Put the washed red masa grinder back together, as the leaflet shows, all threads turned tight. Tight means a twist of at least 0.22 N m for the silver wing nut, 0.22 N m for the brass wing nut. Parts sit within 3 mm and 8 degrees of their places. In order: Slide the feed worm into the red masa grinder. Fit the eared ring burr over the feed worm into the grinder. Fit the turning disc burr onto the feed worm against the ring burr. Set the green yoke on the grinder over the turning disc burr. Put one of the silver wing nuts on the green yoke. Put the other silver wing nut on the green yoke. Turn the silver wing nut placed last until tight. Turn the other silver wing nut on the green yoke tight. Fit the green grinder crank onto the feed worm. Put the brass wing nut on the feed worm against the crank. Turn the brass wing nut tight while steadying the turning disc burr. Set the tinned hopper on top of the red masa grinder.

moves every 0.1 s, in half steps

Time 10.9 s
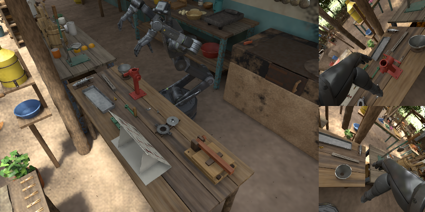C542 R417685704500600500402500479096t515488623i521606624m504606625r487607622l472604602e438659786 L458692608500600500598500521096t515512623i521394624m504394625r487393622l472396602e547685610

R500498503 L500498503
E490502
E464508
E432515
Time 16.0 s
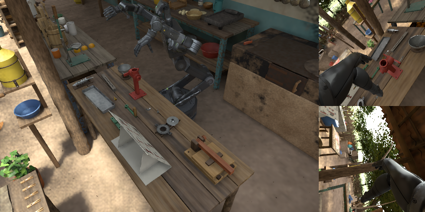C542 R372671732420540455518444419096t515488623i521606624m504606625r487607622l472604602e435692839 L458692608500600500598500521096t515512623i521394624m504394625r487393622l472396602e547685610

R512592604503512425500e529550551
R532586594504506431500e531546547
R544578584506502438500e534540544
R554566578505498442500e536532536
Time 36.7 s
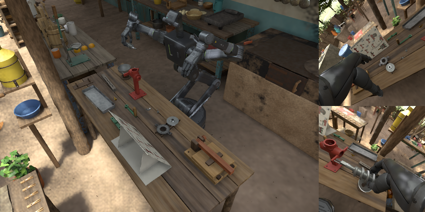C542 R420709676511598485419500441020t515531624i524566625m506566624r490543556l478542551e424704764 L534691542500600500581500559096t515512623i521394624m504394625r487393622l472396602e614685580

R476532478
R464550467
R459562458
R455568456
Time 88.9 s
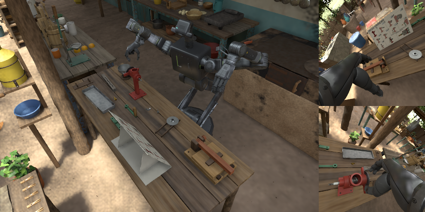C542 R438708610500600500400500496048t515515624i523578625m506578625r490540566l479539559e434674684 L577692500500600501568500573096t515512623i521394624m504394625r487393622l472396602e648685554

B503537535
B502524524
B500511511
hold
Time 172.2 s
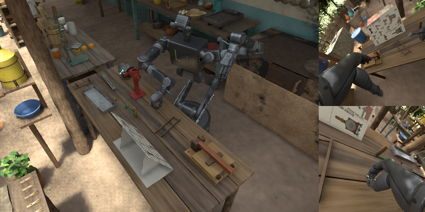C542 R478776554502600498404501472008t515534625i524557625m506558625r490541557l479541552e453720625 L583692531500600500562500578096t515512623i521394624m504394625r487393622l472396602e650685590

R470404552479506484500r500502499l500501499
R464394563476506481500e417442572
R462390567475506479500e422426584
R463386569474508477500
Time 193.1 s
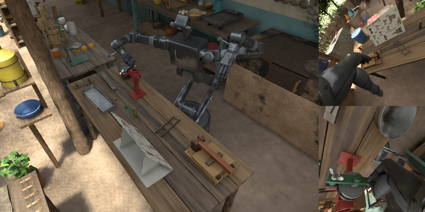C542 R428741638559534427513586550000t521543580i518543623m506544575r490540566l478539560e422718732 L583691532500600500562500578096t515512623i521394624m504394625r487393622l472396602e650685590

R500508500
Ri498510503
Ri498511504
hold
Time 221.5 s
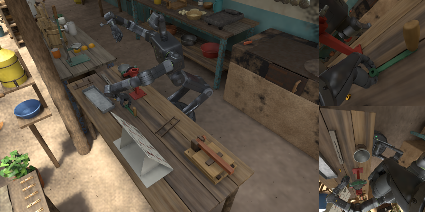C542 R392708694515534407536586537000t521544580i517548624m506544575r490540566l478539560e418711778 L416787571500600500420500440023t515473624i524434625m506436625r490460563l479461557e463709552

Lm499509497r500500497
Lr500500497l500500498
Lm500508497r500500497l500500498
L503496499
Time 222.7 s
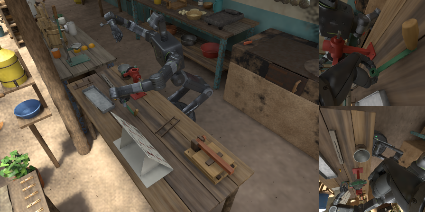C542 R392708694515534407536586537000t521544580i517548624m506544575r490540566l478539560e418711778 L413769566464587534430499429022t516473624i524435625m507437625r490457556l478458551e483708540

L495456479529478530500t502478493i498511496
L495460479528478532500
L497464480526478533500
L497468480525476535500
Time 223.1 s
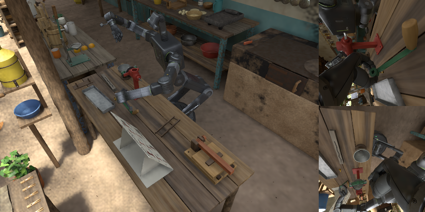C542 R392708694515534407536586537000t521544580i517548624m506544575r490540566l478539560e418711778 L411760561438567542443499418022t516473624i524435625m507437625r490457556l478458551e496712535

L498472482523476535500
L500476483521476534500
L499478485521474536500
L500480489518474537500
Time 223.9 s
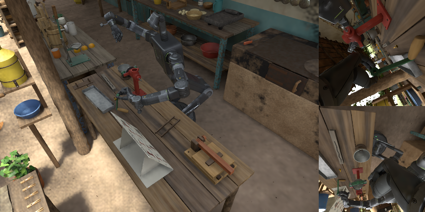C542 R392708694515534407536586537000t521544580i517548624m506544575r490540566l478539560e418711778 L410744556404516522478500402022t517473624i524434625m507438625r490457556l478458551e523719533

L549422519502502516500
L575438529498524506500t500478493m499509496
L588452534494538500500
L593464536493544497500
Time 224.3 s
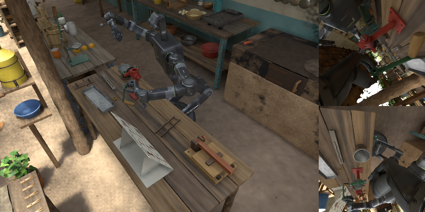C542 R392708694515534407536586537000t521544580i517548624m506544575r490540566l478539560e418711778 L426732562408512537462496408021t517472624i524434625m506438625r490457556l478458551e534718535

L596482539493546497500
L596500539492546499500
L593520538492546499500
L588534538492546499500
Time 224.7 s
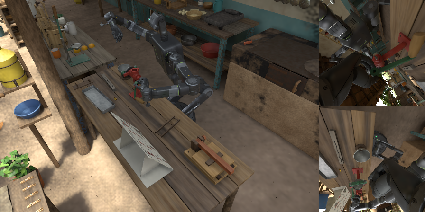C542 R392708694515534407536586537000t521544580i517548624m506544575r490540566l478539560e418711778 L446734572424516564435492425021t517472624i524434625m506438625r490457556l478458551e539717536

L578540543493542497500
L559536546494536498500
L528524545496524499500t499479493i498513496
L500510539498512499500
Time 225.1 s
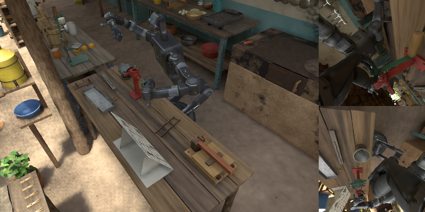C542 R392708694515534407536586537000t521544580i517548624m506544575r490540566l478539560e418711778 L456740581439518577420490440021t517472624i524434625m506438625r490457556l478458551e540718536

L491502524
L495498513
L499498504
hold
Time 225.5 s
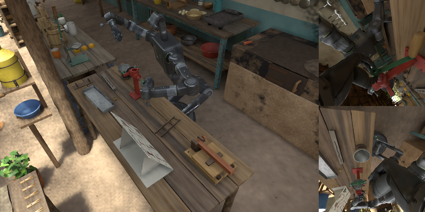C542 R392708694515534407536586537000t521544580i517548624m506544575r490540566l478539560e418711778 L454741584440519578420490441021t516472624i524434625m506438625r490457556l478458551e538718536

hold
L500496500498500499500
L499494502497502497500
L499494504495502496500
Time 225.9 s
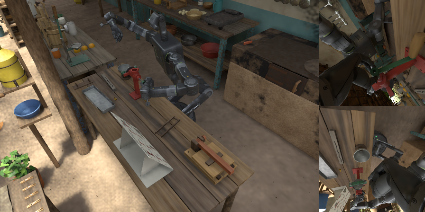C542 R392708694515534407536586537000t521544580i517548624m506544575r490540566l478539560e418711778 L454740584441520578419491442021t516472624i524434625m506438625r490457556l478458551e537718536

L497494503495502496500
L497494503495502496500
L499494502495502496500
L499494502497502497500
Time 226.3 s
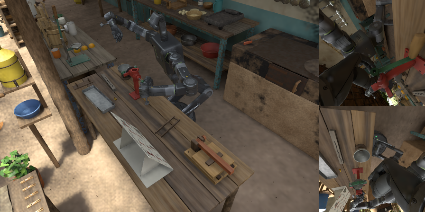C542 R392708694515534407536586537000t521544580i517548624m506544575r490540566l478539560e418711778 L453740584443525578418491443021t516472624i524434625m506438625r490457556l478458551e536718535

L499494504497502497500
L499494504495502496500
L499494504495504496500
L499494504497504497500
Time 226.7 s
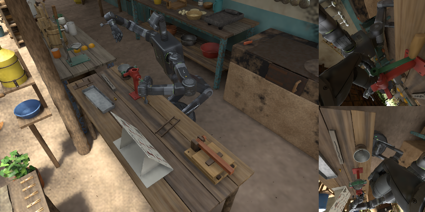C542 R392708694515534407536586537000t521544580i517548624m506544575r490540566l478539560e418711778 L453739585446529579417492445021t516472624i524434625m506438625r490457556l478458551e534718535

L497494503497502497500t498479493
L495496507497500497500
L494498510
L496498509
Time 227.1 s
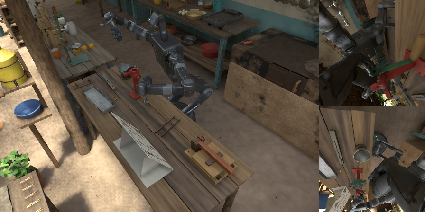C542 R392708694515534407536586537000t521544580i517548624m506544575r490540566l478539560e418711778 L452739586446531579416493446021t515472624i524434625m506438625r490457556l478458551e532718534

hold
hold
hold
L499496504
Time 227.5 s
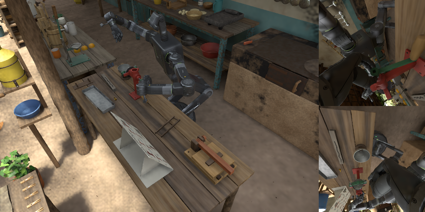C542 R392708694515534407536586537000t521544580i517548624m506544575r490540566l478539560e418711778 L452739586446530579416493446021t515472624i524434625m506438625r490457556l478458551e531718534

L495496509
L494498510
L496498509
L496498509
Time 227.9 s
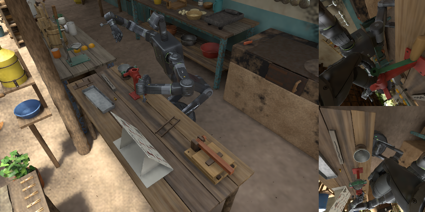C542 R392708694515534407536586537000t521544580i517548624m506544575r490540566l478539560e418711778 L450739588446530579416493446021t515472624i524434625m506438625r490457556l478458551e530718534

L494498510
Lt501479493
L499496504
hold
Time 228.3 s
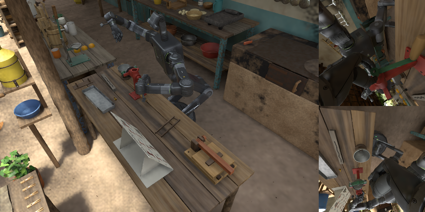C542 R392708694515534407536586537000t521544580i517548624m506544575r490540566l478539560e418711778 L449739589446530579416493446021t515472624i524434625m506438625r490457556l478458551e529718534

hold
hold
hold
L497498507
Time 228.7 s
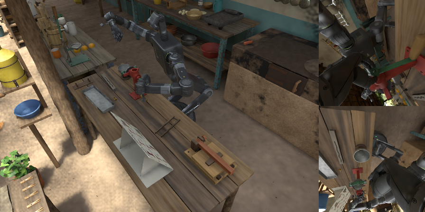C542 R392708694515534407536586537000t521544580i517548624m506544575r490540566l478539560e418711778 L449739590446530579416493446021t515472624i524434625m506438625r490457556l478458551e529718534

L492498514
L490498515
L493498512
L496498509
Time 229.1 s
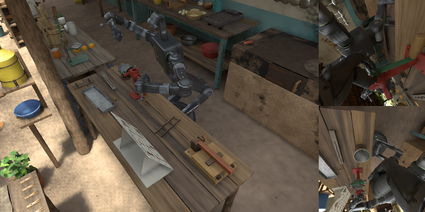C542 R392708694515534407536586537000t521544580i517548624m506544575r490540566l478539560e418711778 L447739592446530579416493446021t515472624i524434625m506438625r490457556l478458551e527718533

L499498504
hold
hold
hold
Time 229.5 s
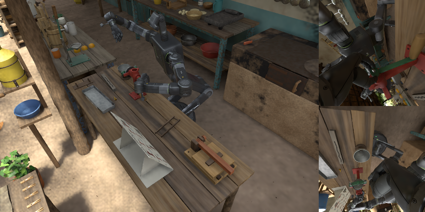C542 R392708694515534407536586537000t521544580i517548624m506544575r490540566l478539560e418711778 L447739592446530579416493446021t515472624i524434625m506438625r490457556l478458551e527718533

hold
hold
Lt500485496i498511497m500507498
Lt500495499i499504499m500502499
Lt500501500i500499500m500499500
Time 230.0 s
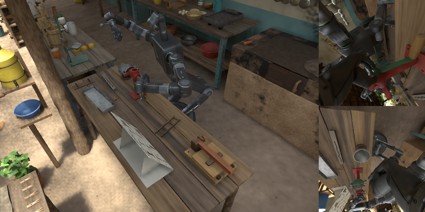C542 R392708694515534407536586537000t521544580i517548624m506544575r490540566l478539560e418711778 L447739592446530579416493446023t515473624i524433625m506437625r490457556l478458551e527718533

Lt500501500i500499500
Lt500501500i500498500m500498500
Lt500502500i500498500m500497500
Lt500506500i500495500m500492500r500501501l500501501
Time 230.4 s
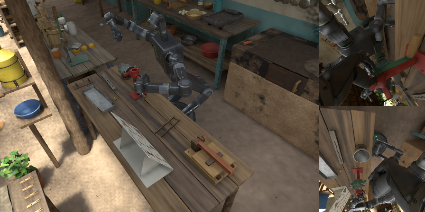C542 R392708694515534407536586537000t521544580i517548624m506544575r490540566l478539560e418711778 L447739592446531579416493446028t515475624i524430626m506434625r490457556l478458551e527718533

Lt500508500i500493500m500490500r500501502l500500503
Lt500506500i499495500m500492500r500502506l500501504
Lr500501504l501503504
Ll501502505
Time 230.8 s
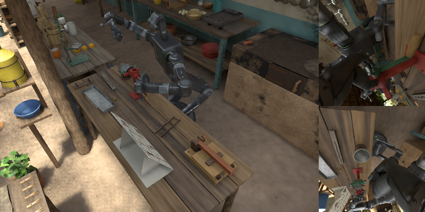C542 R392708694515534407536586537000t521544580i517548624m506544575r490540566l478539560e418711778 L447739592446531579416493446042t515482624i524425626m506425625r490459561l478461556e527718533

Lr500502503
Lr500502503
Lr500501503l500500502
hold
Lr500499501
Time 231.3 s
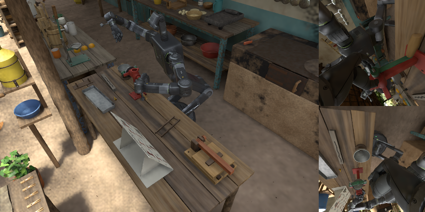C542 R392708694515534407536586537000t521544580i517548624m506544575r490540566l478539560e418711778 L447739592446531579416493446042t515482624i523425626m506425625r491460565l478461560e527718533

Lr500499501
L503498499
L508498490r500500501
L517498479t500497500i500503500m500502500
L529498464499502502500i500502500m500501500
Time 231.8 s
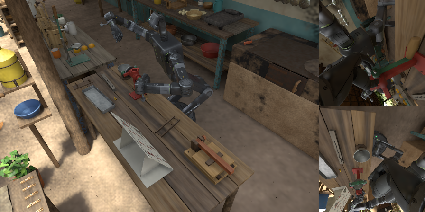C542 R392708694515534407536586537000t521544580i517548624m506544575r490540566l478539560e418711778 L449739589446531579416493446040t515481624i523426626m506426625r491460566l478461560e528718534

L535498453493506506500t500490499i500505499m500504499r499499499l501500498
L524496464481512516500t499500500i500501500m501500500r499500500l501500500
L510494485468518526500t500493499i500505499m500504499r500500499l500500499
L501492498459524534500t500502501i500500501m500501501r500500501l500500501
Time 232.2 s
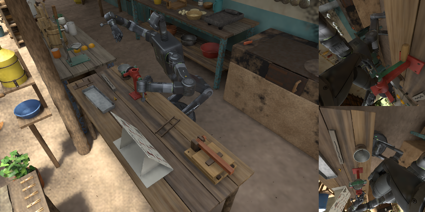C542 R392708694515534407536586537000t521544580i517548624m506544575r490540566l478539560e418711778 L454739583450536578414473457030t515475624i523430625m506429624r490460565l479461559e532717534

L497490501454526536500t500496500i500502500m500502500r500499500l500500499
L496488500456528537500t500503501i500498501m500499501r500500501l500500501
L496488500457528535500i500499500
L496486500457530535500t500503500
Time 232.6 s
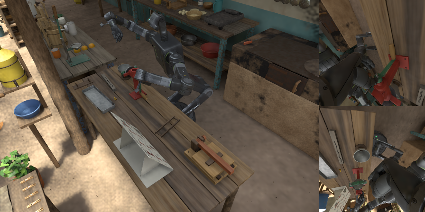C542 R392708694515534407536586537000t521544580i517548624m506544575r490540566l478539560e418711778 L453738583454547575418445484033t515476625i523429626m506429625r490460566l478461560e528715534

L494484500459534536500e482482497
L493482497459536534500
L493480497460536532500
L492478499462538532500
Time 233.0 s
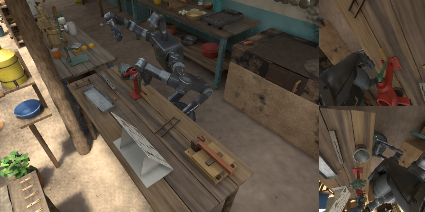C542 R392708694515534407536586537000t521544580i517548624m506544575r490540566l478539560e418711778 L451734582460560569439426529034t515478624i523429626m506428625r490460566l478461560e524712533

L490478498463538531500
L488474498463540529500
L486472497463542529500
L486470497465544529500
